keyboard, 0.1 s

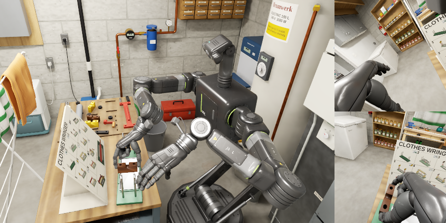R -135 686 684, 6 89 -44, -99 0 -13, 48, tips 15 4 125, 15 90 126, 7 45 63, -10 43 56, -22 42 51. L -25 609 545, -29 94 -19, 78 34 52, 96, tips 15 12 123, 21 -106 124, 4 -106 125, -13 -107 122, -28 -104 102. Base. Camera 881, 2 54 84, 100 -3 0

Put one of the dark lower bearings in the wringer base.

R> a1 f3 s1 x15
